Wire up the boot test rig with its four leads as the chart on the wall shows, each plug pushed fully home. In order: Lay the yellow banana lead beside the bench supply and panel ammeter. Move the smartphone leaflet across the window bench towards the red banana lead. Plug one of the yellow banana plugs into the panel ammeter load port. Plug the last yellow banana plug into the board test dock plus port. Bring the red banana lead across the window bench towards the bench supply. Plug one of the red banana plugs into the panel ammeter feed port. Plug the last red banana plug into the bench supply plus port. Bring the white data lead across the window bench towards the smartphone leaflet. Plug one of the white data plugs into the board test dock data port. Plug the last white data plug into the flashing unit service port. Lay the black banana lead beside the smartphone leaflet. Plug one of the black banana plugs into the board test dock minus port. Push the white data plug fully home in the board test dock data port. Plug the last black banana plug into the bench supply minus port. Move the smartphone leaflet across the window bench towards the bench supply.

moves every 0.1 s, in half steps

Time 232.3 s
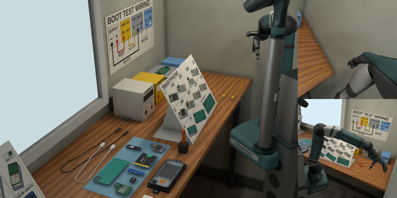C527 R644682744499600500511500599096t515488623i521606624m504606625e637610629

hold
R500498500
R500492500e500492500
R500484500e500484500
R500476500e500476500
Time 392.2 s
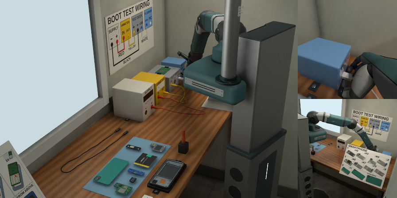C527 R548724786452585524551504586014t517527606i517568608m506545569e567617687

R509484496m500499505
R518468491500502500500t500499500i500499500
R532460483500504500500m500499502
R542458477500506500500i500501500
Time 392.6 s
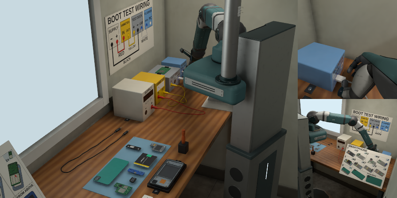C527 R552719784453585525552504585013t517527606i518566608m506544574e569609688

R543464475500506500500
R537472481500506500500
R520484488
hold
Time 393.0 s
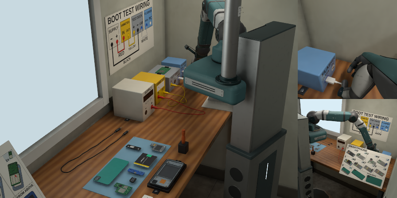C527 R559713781454584527555503583014t517527606i518567608m506543574e572599687

hold
hold
R494470490498498499500t500501500i500498499
R486440479499496497500t501507498i501493497m500500498
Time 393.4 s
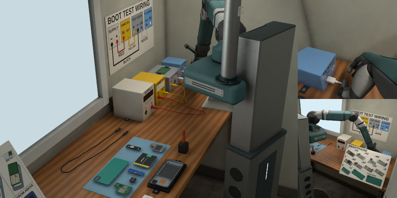C527 R558712780454585526555504583013t517527606i518567608m506543574e572597687

R476408469500492496500t500503499i500498499m500501500
R469394461500490496500t501507498i501494498m500500498
R460386452499486493500t500501501i500500502m500500501
R451394443499484493500t500502499i500496499m500500499
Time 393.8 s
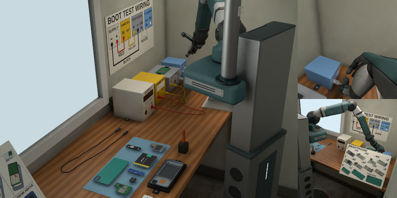C527 R552689770455586523548501588005t518533605i518562607m506543573e570576681

R433422426498478490500t500498501i500501501m500500501
R417452413499472488500i500501501m500500501
R411478403499468488500
R411492399499468488500
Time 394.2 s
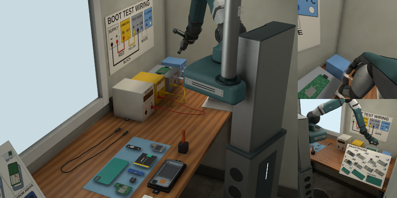C527 R537680753459590516531498595006t518531606i518562608m506543574e563560672

R414498393500466487500
R417498388502466488500
R421500384502466488500
R424500383502464488500
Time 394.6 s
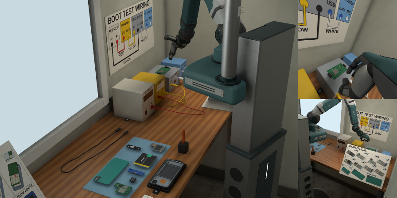C527 R522679730464593508507494600007t518531606i518562608m506543574e555553665

R419498387502462488500
R413498391504460488500
R408500391504458488500
R407500394504458488500
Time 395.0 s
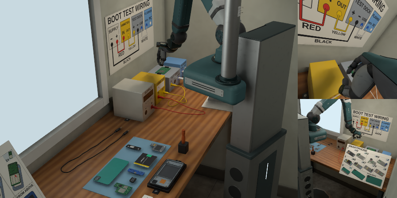C527 R507679708472596502479492597007t518531606i518562608m506543574e546549657

R408500391504456488500
R412498388506456489500
R419498383507454490500
R425500377507454490500
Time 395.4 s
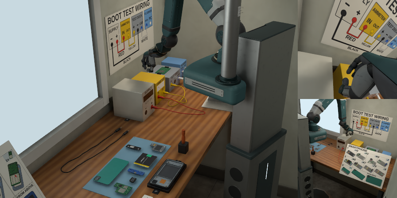C527 R491679686479598499449490586007t518531606i518562608m506543574e537547647

R424500378507454490500
R420500381507452490500
R416500385509452491500
R410498387508452493500
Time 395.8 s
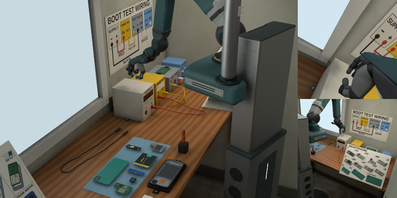C527 R476679664486599500424490564007t518531606i518562608m506543574e529545636

R409498386510452494500
R412500384510452494500
R419500380510454494500
R425500377509454496500
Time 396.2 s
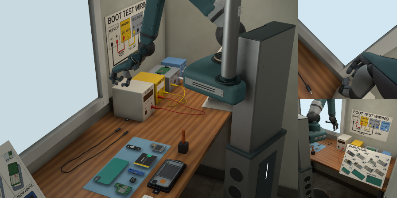C527 R460679642491600503407490535007t518531606i518562608m506543574e522546625

R429498374511454497500
R431498373511456497500
R425498377511456497500
R420500381511458497500
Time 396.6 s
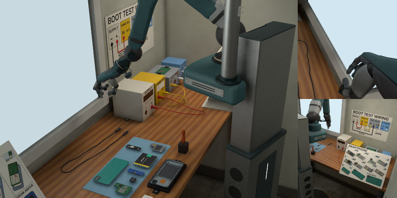C527 R446678619492599509400491504007t518531606i518562608m506543574e516548613

R416500385512460499500
R414500384512462499500
R419498383512462499500
R426500379512464499500
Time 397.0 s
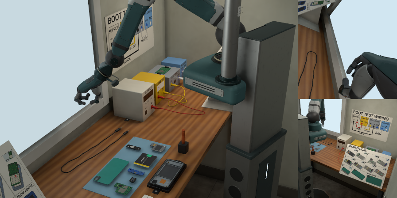C527 R429678597490598515403494477007t518531606i518562608m506543574e511553602

R434502377511464501500
R438512377511466501500
R446540388508470502500
R456572404508476502500
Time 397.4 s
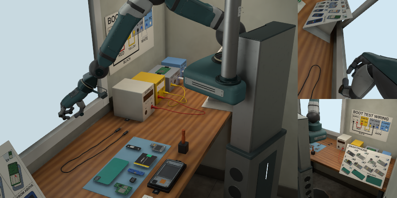C527 R417684575486597520410496456007t518531606i518562608m506543574e505563591

R466602428506482501500
R472616449504486502500
R479616462504490502500
R483606468503492504500
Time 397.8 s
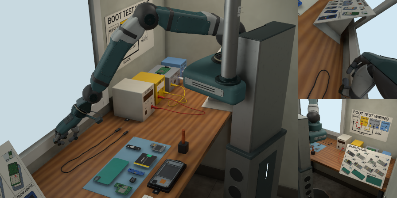C527 R411706565485596522415498447007t518531606i518562608m506543574e496583585

R487588473501494503500
R491568479501496503500
R495538488
hold
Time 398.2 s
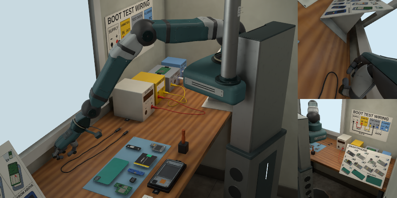C527 R409717562483596522416498445007t518531606i518562608m506543574e494598582

hold
R500500500500500500500
R500500500
hold
R498502499
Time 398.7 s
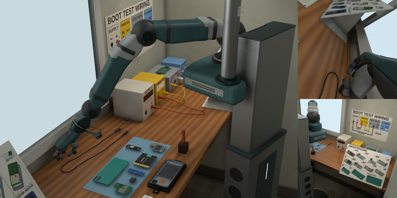C527 R409718562483596522416498445007t518531606i518562608m506543574e494598582

R487524495
R475546491
R473560490501498498500
R477558492
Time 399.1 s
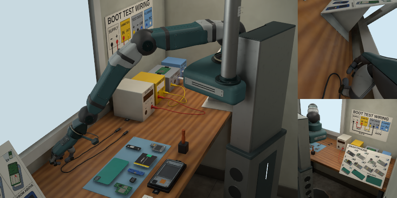C527 R405725560484596522417498445007t518531606i518562608m506543574e494609582

R488548496
R496536498t500504501i500495500
R500520500
Rt500504500i501495500
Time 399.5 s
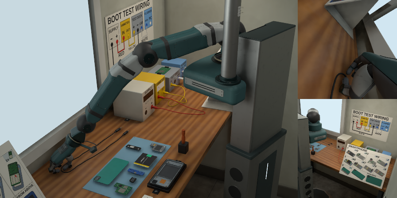C527 R403733560484596522417498445004t518533606i518560608m506543574e494619582

Ri501495500
R502504501t500502500
Rt500502500i500496500
Rt500497500i500496500
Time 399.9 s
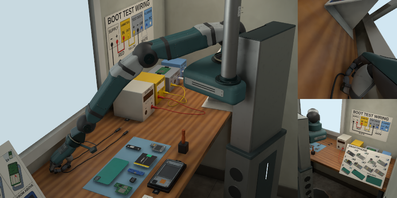C527 R403733560483596522417498445000t518536606i519555607m506543574e494619582

Rt500501499i500498499
Rt501508496i502493496m500500497
Rt502515492i503488492
R502500501t502515491i502487492m500500497
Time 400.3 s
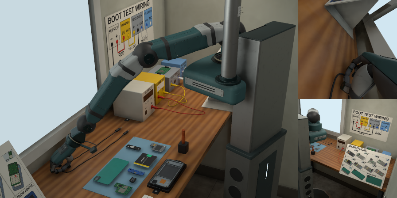C527 R403733560483596522417498445000t518538605i521552606m506543572e494619582

R502494501m500500497
R501484503t502515491i503487492m500500497
R499468502t502515491m500500497
R502452501t501511494i502491495m500500497
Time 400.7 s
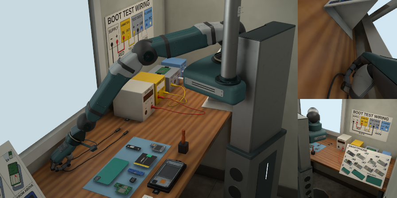C527 R404731560483596522417498445000t518538606i519551607m507543569e494615582

R508438506499500502500t501508496i501494497m500500497
R515428515499502502500m500500497
R523412521499502502500t501510495i502492496m500500497
R529394527500502504500t501511493i502491494m500501498
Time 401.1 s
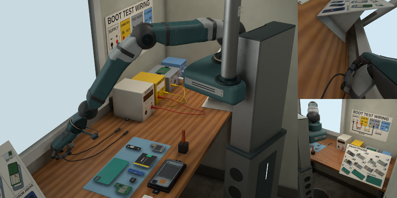C527 R406715562482596522416497445000t518538607i519551607m507544565e494598583

R533380531500504504500t502513492i503489493m500501498
R534378534498504504500t502515491i503488492m500501499
R538378540498506504500t502517489i503486490
R539386550500506504500t503518488i504485489
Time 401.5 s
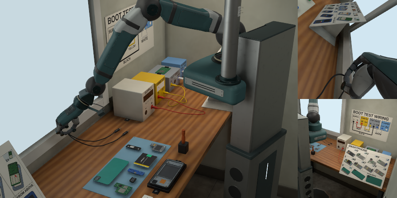C527 R412694567479595521415493447000t518539607i519550608m507545563e500572587

R544396566501510503500
R549410582499514502500t503518488
R554424594499516502500
R557434602500518500500
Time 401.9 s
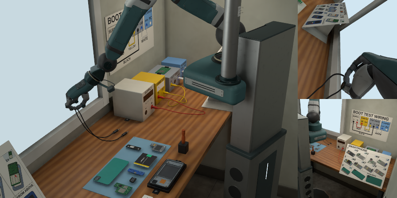C527 R423672583477595523411489455000t518539607i519550607m507545563e511553594

R562440605502518501500
R568442603502518501500
R574442600502520501500
R576440596500520500500
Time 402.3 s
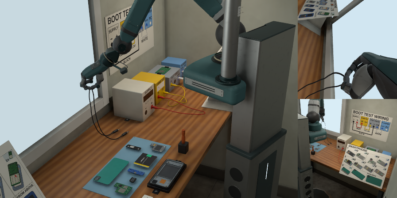C527 R435661601478594525407488465000t518539607i519550607m507545563e524540603

R579442591500520500500
R577442586502520501500
R570442573502516501500
R561444560502514501500
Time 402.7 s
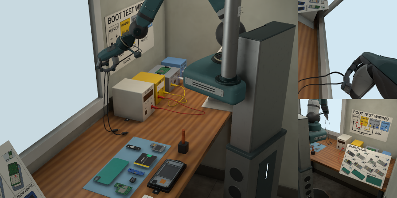C527 R451649617480594528403487478000t517539607i519550607m507545563e542530607

R546450545500512500500
R531456535501508498500
R517460523501506498500
R510462515t502515491i503488492
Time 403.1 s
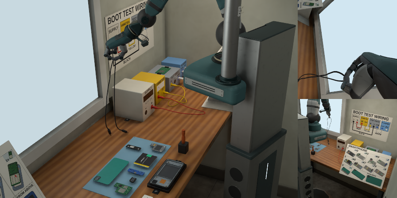C527 R459638625482594529402486484000t517539607i519550607m507545563e554526607

R506458510t502511494i502491495m500501499
R504450509t501509495i501492495
R503442506500502500500i502492495
R503440504t501510494
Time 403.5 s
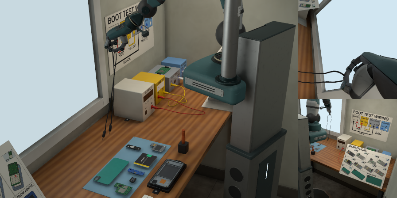C527 R461629627483594530402487486000t518539607i521550608m507546562e562524605

R501460503
R499484502
hold
Rm500499501
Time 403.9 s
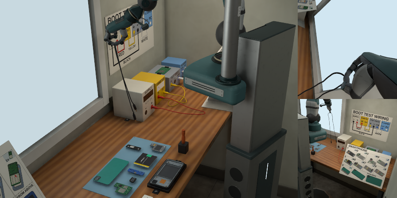C527 R461623627483594530402487486000t517539607i519550608m507546562e566523605

hold
hold
R504500488500498500500
R509500475500494500500
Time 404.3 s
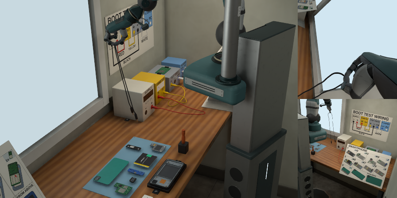C527 R461623626483594529402487486000t517539607i519550608m507545563e566523605

R514500460503488499500
R519500447504482497500
R522498441507478495500
R524496442512474490500
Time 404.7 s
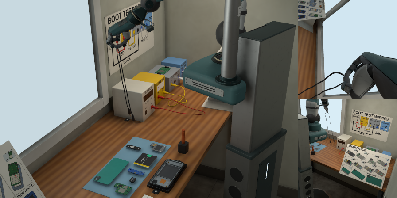C527 R464623617481593531404489474000t517539607i519550608m507545563e571523603

R523492451515470488500t502512493i502490493
R527492462519468485500t502513492i503489492
R530498473521466482500t502515491i503488491
R534510482521466477500t502516490i503486490
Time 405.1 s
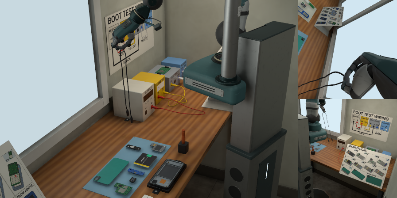C527 R470622610483590539412503453000t517539607i519550608m507545563e576522603

R540528492520470475500t503518488i504485488
R546546502518474471500t503517489i504485489
R553560519516480465500t502515490i503487490
R555566538512486464500t502513492i503489492m500501499
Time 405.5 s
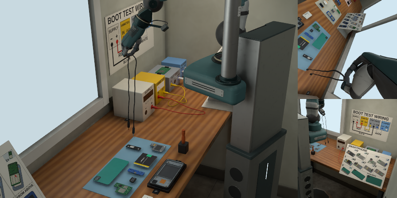C527 R480630611492587548425527439000t517539607i519550608m507545563e574522603

R556566561509494462500t502515491i503487491
R558560583505500460500t502516489i503486489
R562554596502508462500t503518488i504485488
R565552604498516470500t503519487i504484487m500500501
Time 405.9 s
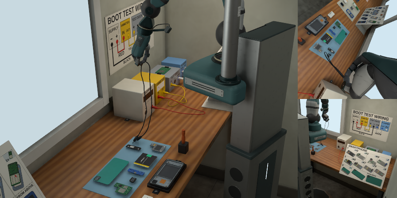C527 R492643625515584552436548440000t517539607i519550608m507546562e564523605

R572554604497522476500
R577556599496526482500
R579558594497530489500
R581558590498536495500
